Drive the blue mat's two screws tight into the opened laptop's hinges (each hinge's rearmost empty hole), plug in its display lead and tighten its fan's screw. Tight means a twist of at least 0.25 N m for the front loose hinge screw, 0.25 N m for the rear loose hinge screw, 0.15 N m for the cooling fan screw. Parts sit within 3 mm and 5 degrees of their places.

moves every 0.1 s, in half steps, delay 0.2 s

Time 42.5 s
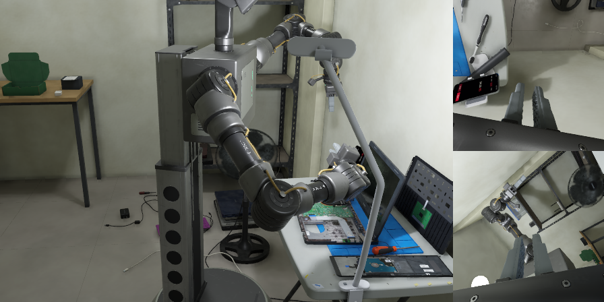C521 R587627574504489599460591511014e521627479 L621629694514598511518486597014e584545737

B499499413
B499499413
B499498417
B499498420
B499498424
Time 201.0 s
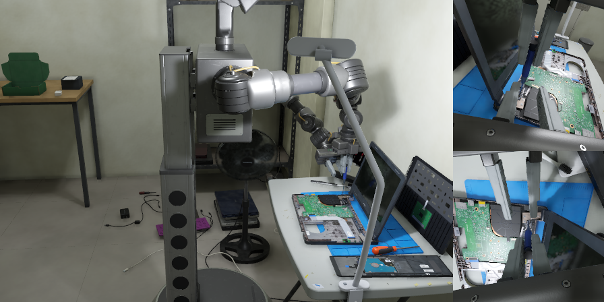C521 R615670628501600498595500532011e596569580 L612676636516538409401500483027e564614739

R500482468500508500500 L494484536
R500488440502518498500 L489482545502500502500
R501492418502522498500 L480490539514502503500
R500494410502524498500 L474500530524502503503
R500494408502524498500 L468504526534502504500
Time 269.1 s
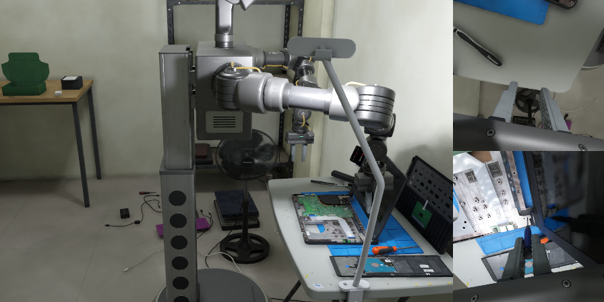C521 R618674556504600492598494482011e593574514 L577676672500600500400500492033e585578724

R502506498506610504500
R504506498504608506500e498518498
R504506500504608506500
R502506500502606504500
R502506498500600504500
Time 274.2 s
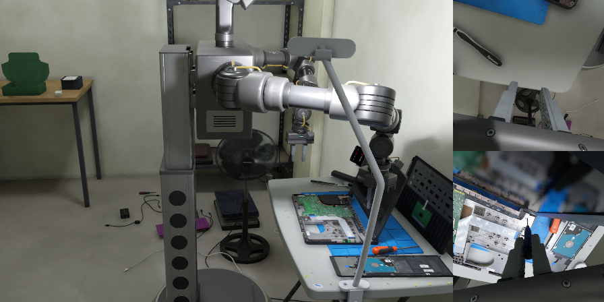C521 R618670556500600494575496434011e593570513 L577676672500600500400500492033e585577724

R506490504494402502500
R508490505494408502500
R506494504496438502500
hold
R500500500
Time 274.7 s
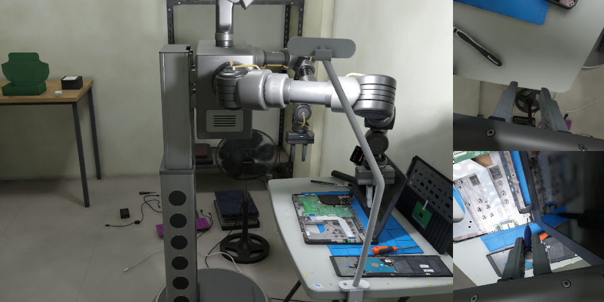C521 R619668557506599492599495511011e594566515 L577676672500600500400500492033e585578724

hold
hold
R498506498500468500500
R496512498498438500500
R498516498496420502500
R502516498496420504500
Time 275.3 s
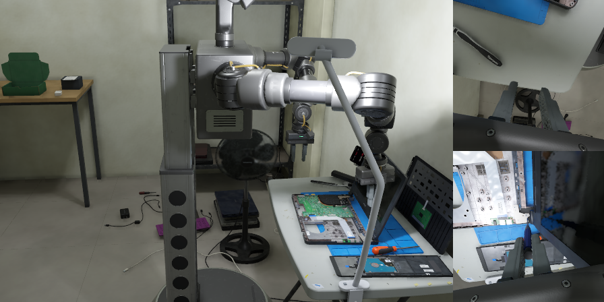C521 R619668556507599493596496529011e593566514 L577676672500600500400500492033e585578724

R506516502498420506500
R506518502498424506500e500514496
R504516502500452502500
R500514498500488500500
R496510498502538496500
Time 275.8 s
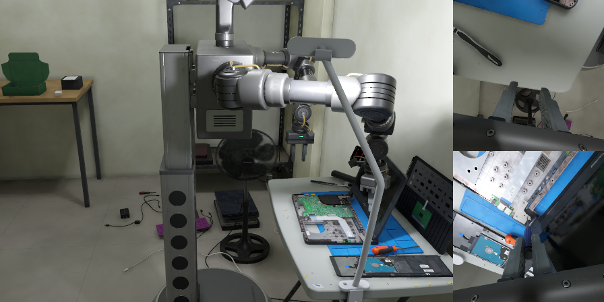C521 R620673557507600495557500582011e593569514 L577676672500600500400500492033e585577724

R494504498502578494500
R494504498504600494500
R496504498504608496500
R498504498506610498500e500520500
R498504498506608498500e502508506
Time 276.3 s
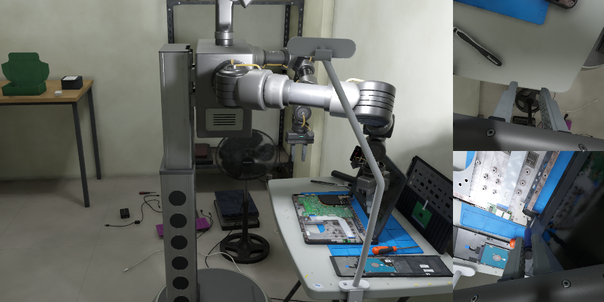C521 R619674556508599493589496546011e593573513 L577676672500600500400500492033e585577724

R496504500506606498500
R496504500506608498500
R498504498506608500500e496518492
R502504498506606504500
R504504500506608506500
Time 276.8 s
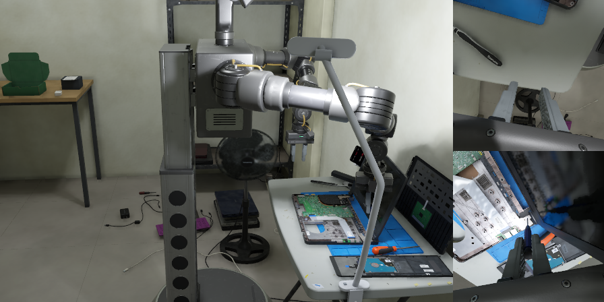C521 R618674556503600493589494456011e593576513 L577676672500600500400500492033e585577724

R504504500504608506500
R504504500502608506500e496510494
R504502500502600504500
R502498498500566502500
R500492498500520500500
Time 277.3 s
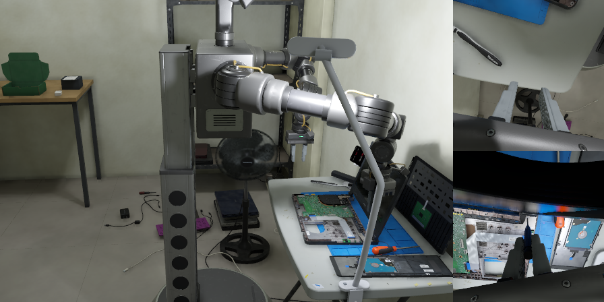C521 R619674556494600499518500402011e592580512 L577676672500600500400500492033e585578724

R498492498500466498500
R498494500498422496500e504476508
R496498502498398496500
R498498502496394494500
R496500500496396494500e504478508
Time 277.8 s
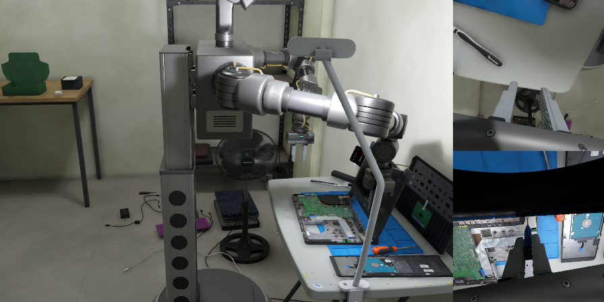C521 R619673556496600497534499406011e592577512 L577676671500600500400500492033e585578724

R496500498494396494500
R498500498494394498500
R502500502494394500500
R502498502494392502500e504476508
R502498502494394502500
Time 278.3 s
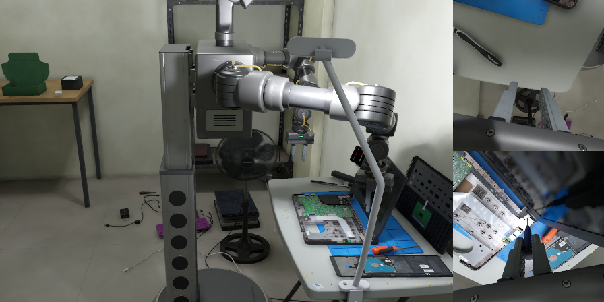C521 R618673556504600493595494470011e593573514 L577676672500600500400500492033e585578724

R502498500494396502500
R504500500496394502500
R506500502496394504500
R506500500496402506500e498496494
R504504500498434506500
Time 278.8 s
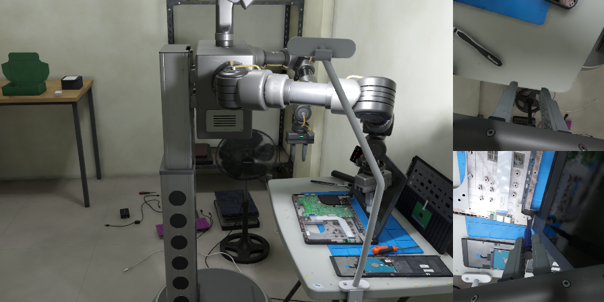C521 R619673556508599494581497558011e593568515 L577676672500600500400500492033e585578724

R502510500500478502500
R498508500502536498500
R494504500502578494500
R494504498504600494500
R494504498504604496500
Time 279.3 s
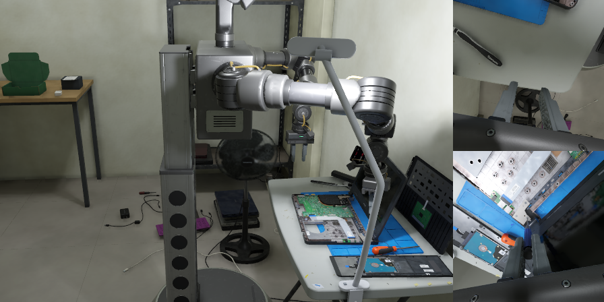C521 R620674556508600495567499574011e593571514 L577676672500600500400500492033e585578724

R496504498506604498500
R498504500506604498500e500516502
R498504500506602498500e500506502
R496504500506602498500
R498504500506604500500
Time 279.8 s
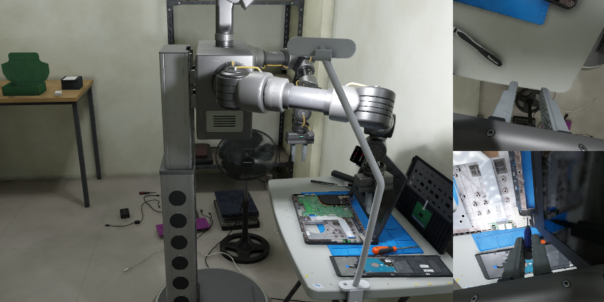C521 R618674556505600492600495495011e593574514 L577676672500600500400500492033e585577724

R502504500506606502500
R504504498506606506500e498516496
R504504498504604506500
R504504500504606504500e496510492
R502504500502598504500
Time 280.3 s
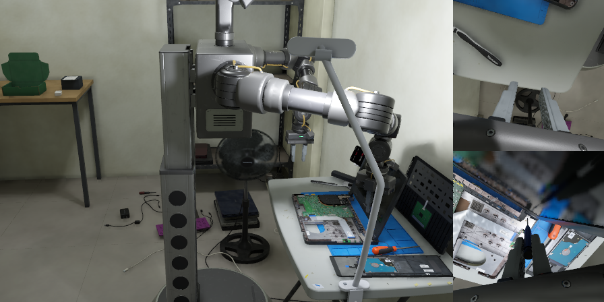C521 R619674556497600496558498419011e592578513 L577676672500600500400500492033e585578724

R502504498502566502500
R500504498
hold
hold
R500496500
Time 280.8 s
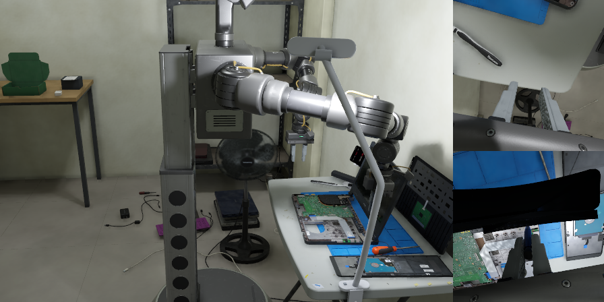C521 R619674556494600500507501400011e592580511 L577676672500600500400500492033e585578724

R500490500498494500500
R498486500498456498500
R496486500498412496500e509470511
R494486500496386494500
R494486498494382492500
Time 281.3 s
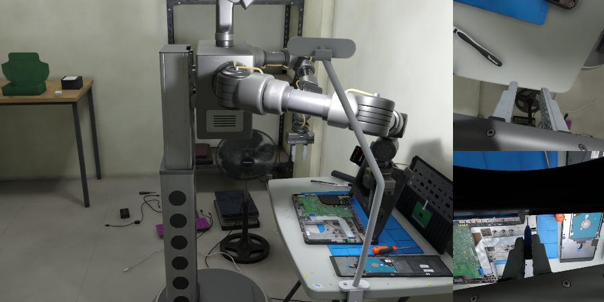C521 R619672556496600497535499406011e592577512 L577676672500600500400500492033e585577724

R494488498494380494500
R498488500494382498500e504470504
R504488504494382502500e505470510
R510486503494390504500e505472514
R508490504496428502500e502482508
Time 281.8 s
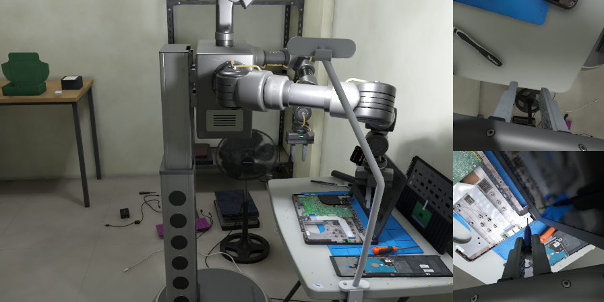C521 R618669556505600493598494484011e593570513 L577676671500600500400500492033e585578724

R504496502498470500500
hold
hold
hold
R496516496 L505502482494498496500
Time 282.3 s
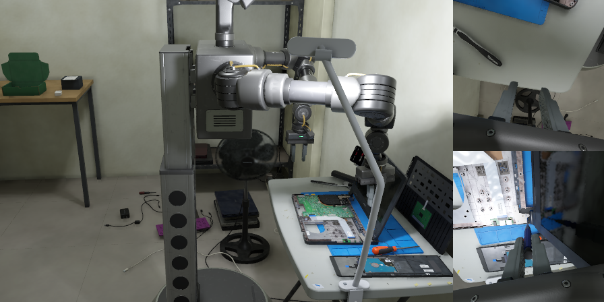C521 R619668557506600493599495516011e593567514 L577676672500600500400500492033e585578724

R494530494 L512504459488494493500
R494530494 L520506433479488491500
R498520498 L525506412473484488500
R500514500 L528508404471482486500
R500512502500502498500 L528508400471482484497e507540476
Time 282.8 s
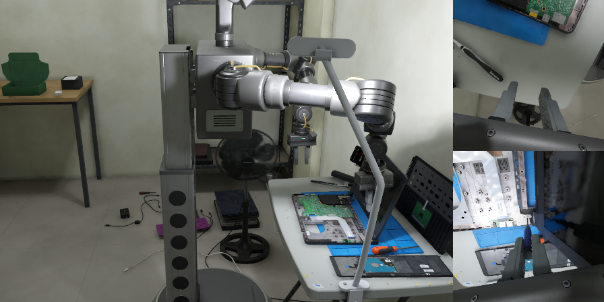C521 R618673556506600493599495515011e593571514 L581677659506599488401504484033e585582723

R500508500500516498500 L530508398471482484500e506542472
R500508500502530500500 L532508396469482484500e500550472
R500508498502536500500 L532508398469484484500
R498508498502538498500 L534508396469484484500
R498506498502540498500 L534504398471484484500
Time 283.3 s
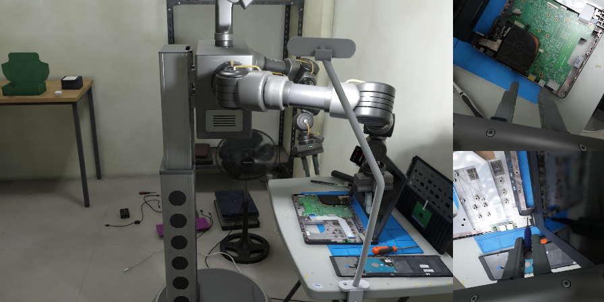C521 R618674556506600492600494499011e593573515 L588679634523591466406512467030e586594716

R498508498504540498500 L536502398469482484500e486568469
R498508498504540500500 L536502396469482484500e484570465
R498510498502540500500 L536504396471482484497e481572457
R498510498502540500500 L534504394473482482500e479574445
R500510498502540500500 L533504392473480482500e480568433
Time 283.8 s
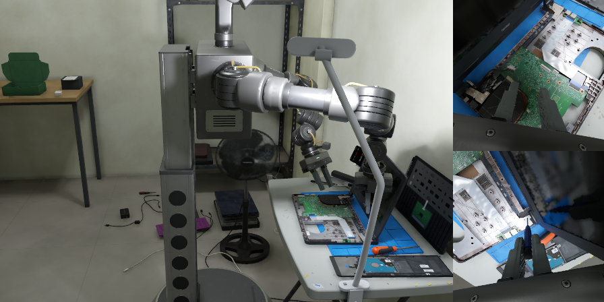C521 R618674556505600493594493466011e593575513 L597680608541576449414513451030e583611706

R500510498504540502500 L531504392473480484500e483560421
R500510498502540502500 L531502390475480484500e484550407
R502510498502540502500 L533500392477478485500e484542395
R502510498502540504500 L534494396477476487500e481532389
R502510498502540504500 L538486399475476491500e479526391
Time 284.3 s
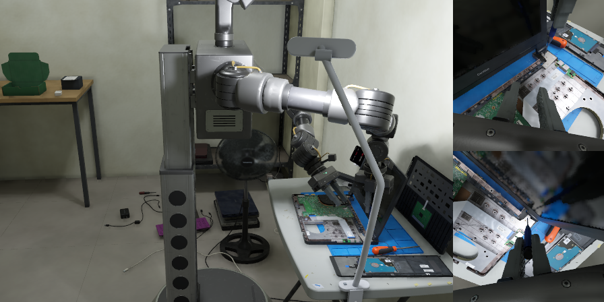C521 R618674556502600494578495437011e593576513 L605681581560558444426512434027e579625686

R502510498502538504500 L538480405476476493500e476520397
R502510498502526502500 L536478428478478497500e479514419
L525480450484484499500
L516488475492490500500
L505496490
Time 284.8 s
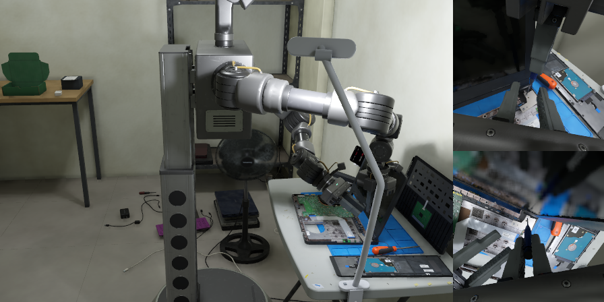C521 R618674556498600496561498421011e592578513 L614677561572545447441501420027e574629664

hold
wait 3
L504502500
hold
R500510498
hold
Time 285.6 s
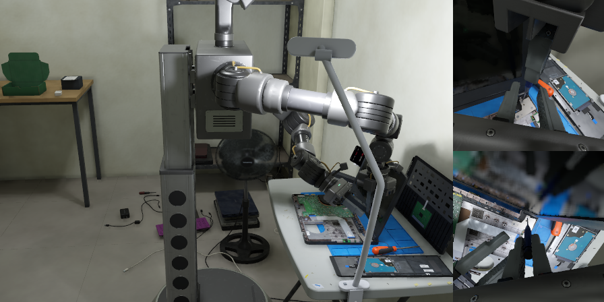C521 R618674556498600495561497420011e592578513 L615676560573544448442500418027e574630662

hold
L512508493
L521516485
L525518480
L525516480
L523514485
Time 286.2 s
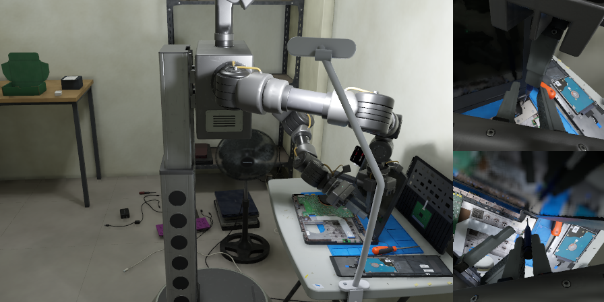C521 R618674556498600495560497420011e592578513 L618678558573544448442500419027e572630659

L517510489
L510508493
L508506498
L504502498
L502500498
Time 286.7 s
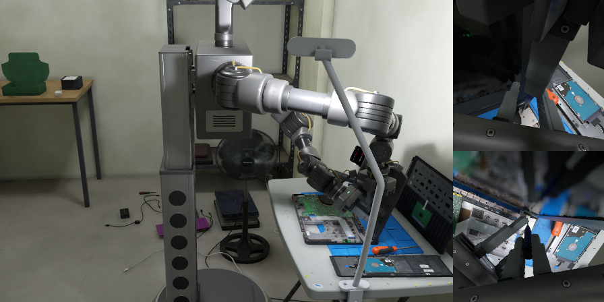C521 R618674556498600496560497420011e592578512 L621681555573544448442500418027e571631656

hold
L502500500500500500473
hold
hold
hold
hold
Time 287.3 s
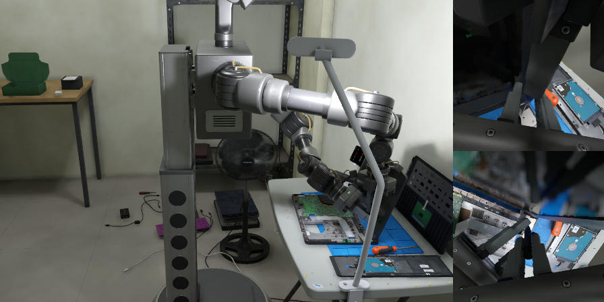C521 R618674556499600495560497420011e592578513 L621681555573544448442500419011e571631655

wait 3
L504504504
R500512496500504502500 L504506502498502500500
R500512496500514502500 L504506502500512502500
R502512496500526504500 L504508500500524504500e520486527
R502512496500532504500 L504508500500530504500e526480532
R500512496502534502500 L502508500500532502500
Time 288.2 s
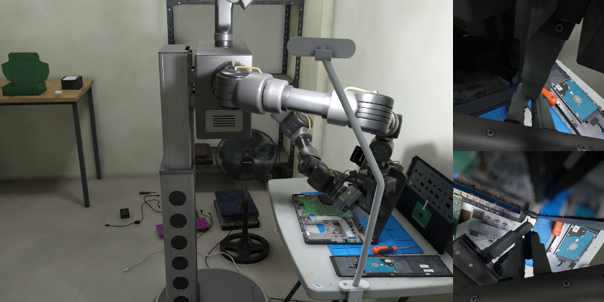C521 R619674556498600496556498417011e593578513 L621681555570544444437500422010e572630658

R498512496502534500500 L502508500502534500500
R498512496502534502500 L502508500502534500500
R500512496500534502500 L502508500502532502500
R500512496500534502500e500506500 L502508500500532502500
R500512496500534502500 L502508500500532502500
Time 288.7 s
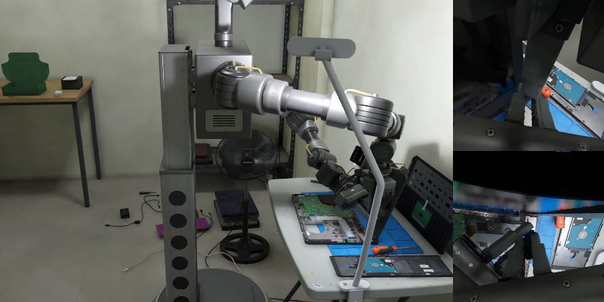C521 R619674556496600498530499405011e592580512 L621681554551545427418500443010e578624664

R500512496502532502500 L502508498502532502500
R500512496502522502500 L504508500502520502500
L504508500
R498512496 L504508502500502502500
hold
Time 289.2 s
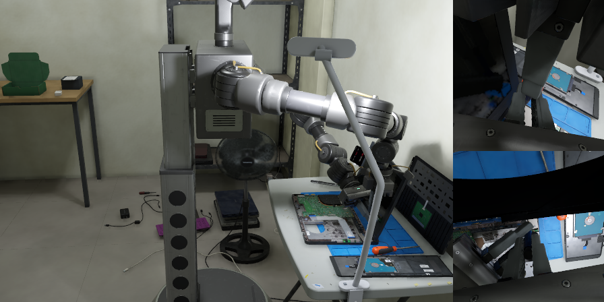C521 R619674556494600500508500400011e592581511 L621681554533546418407499463010e581620665

hold
hold
R498512496500508502500 L504508500500508502500
R498512496500516502500 L504508500500514502500
L504508500500512502500
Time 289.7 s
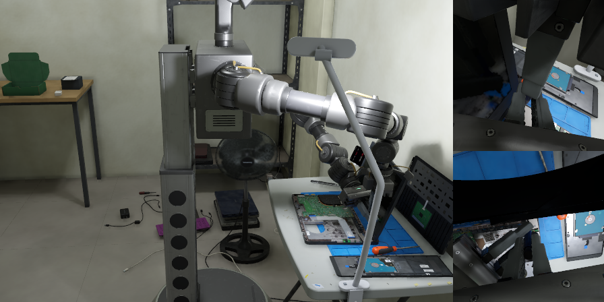C521 R619674556494600500506500400011e592581511 L621681554531546417406499465010e581620665

R498512496500506502500
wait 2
R498510496 L504506502
R498506496 L504504502
R498504496
R498502496 L504502502500500502517
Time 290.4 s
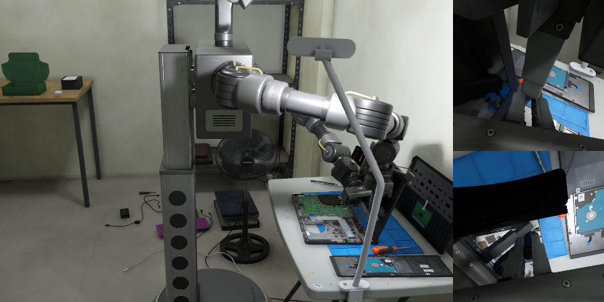C521 R619674556494600500500500400011e591581511 L621681554526546415405499470010e581619664

hold
hold
L500500500500500500500
hold
hold
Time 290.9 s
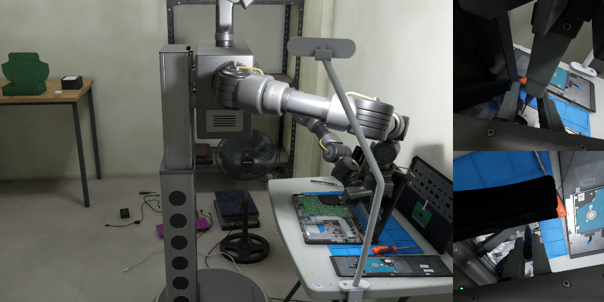C521 R619674556494600501500501400011e591581511 L621681554526547415405498470027e581619664

L498500500
L495494510
L491488525
L490478541e517484553
L487476545e518480557
L492482533
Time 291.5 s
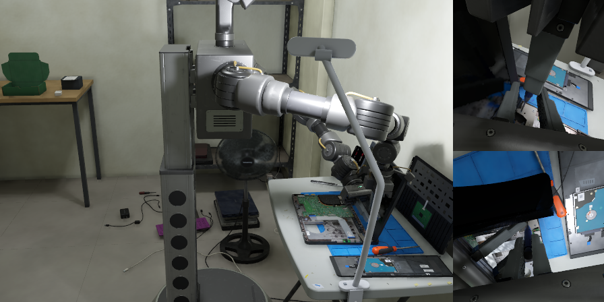C521 R619674556494600501500501400011e591581510 L620679557526547416405499470027e583617670

hold
L500500500
hold
hold
hold
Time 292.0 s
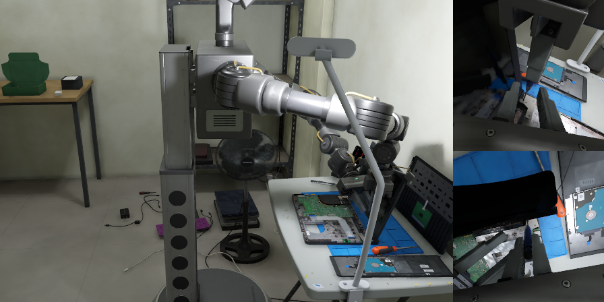C521 R619674556494600501500501400011e591581511 L618676562526547416405499470027e585615676

hold
L498500500
hold
hold
hold
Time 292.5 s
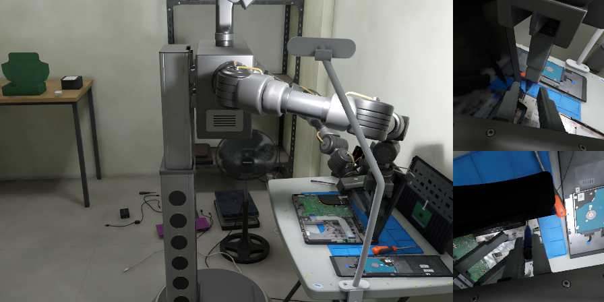C521 R619674556494600501500501400011e591581511 L618676562526547415405499470027e585616676

R498496500
R498490500498494500500e506478508
R498486500498462498500e511462513
R498486500498426496500e509464511
R496488500498406496500e507470510
R494490500496404496500e504478508
R496490500496402494500e504474506
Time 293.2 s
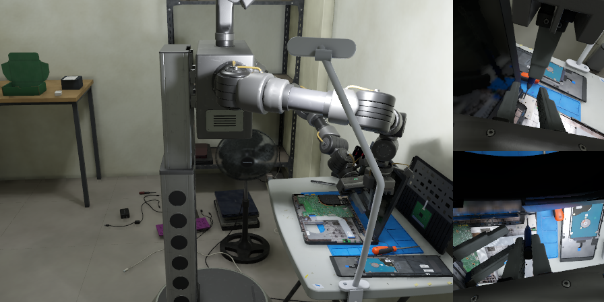C521 R619672556496600497533499406011e593574513 L618676562526547415405498470027e585616676

R494492500494402494500e502478502
R496488500494402496500e502482498
R498490502494402498500e500486500
R508488504494402502500
R510492503494410504500
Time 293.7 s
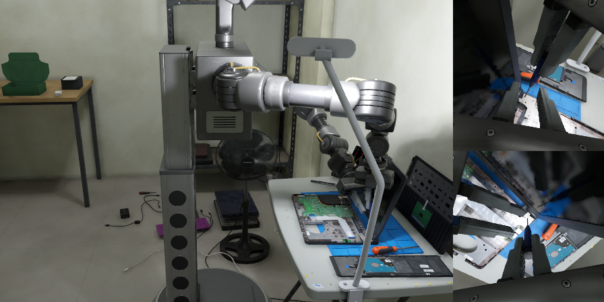C521 R617669556504600492593493464011e593569513 L618676562526547415405498470027e585615676

R508494505496440504500
R504496502498474500500
R500500500
R500500498500500500500
hold
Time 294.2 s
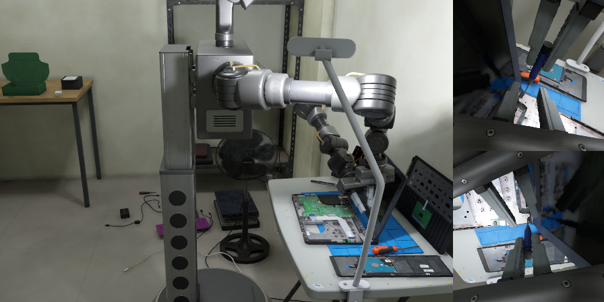C521 R619668557507599492599495516011e594567515 L618676562526547415405498470027e585616676

hold
R496514498 L500500500500496500500
R494528496 L498502500500492500500
R496532496 L496504498500486500500
R500522500502500500500 L496504498500484498500
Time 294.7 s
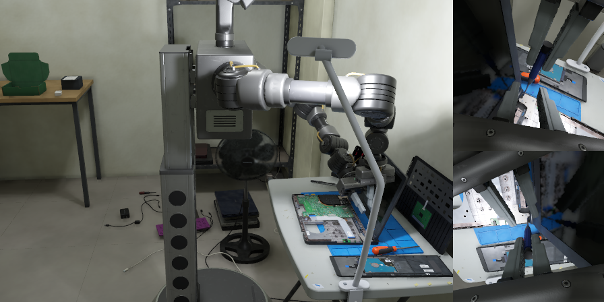C521 R619670556506599492599495516011e594569515 L618676562527547416405498469027e584616676

R500514502 L496502500500482498500
R500510500500502500500 L496502500498482498500
R500506500500516500500 L496502500498482498500
R500506500502530500500 L494502498500482500500
R500506500502538500500 L496504498500480500500e491512491
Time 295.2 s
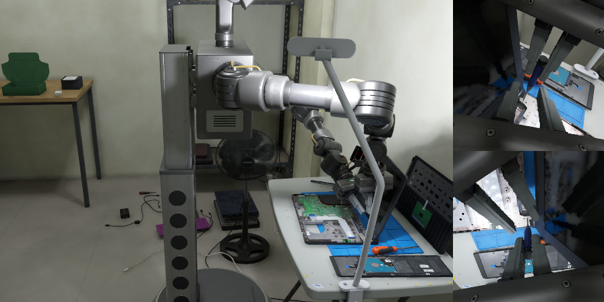C521 R619674556506600493599495514011e594572515 L617677562539546420411499455027e582621676

R498506498502538500500 L498502498500480498500
R498506498502538498500e498506496 L496504498500482498500
R496508498502540498500 L496504498500482500500
R496508498502540498500 L496500496498482500500
R498510498502540498500 L496500496498482498500
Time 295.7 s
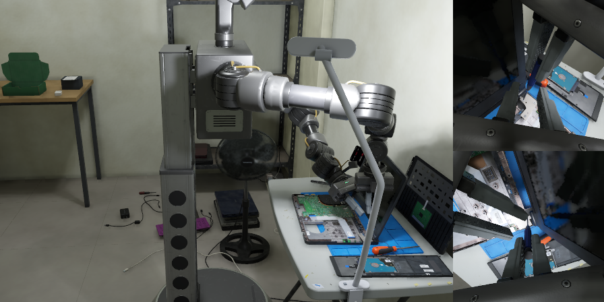C521 R618674556505600493598494483011e593573514 L616678562552545428419500441027e579624673

R498510498504540500500 L498498496500482498500
R500510498504540500500 L498498494500482498500
R500510498502540502500 L498496494500482500500
R500510500502540502500e500508502 L498498494500482500500
R502510500502540502500e500506502 L500496496500480500500
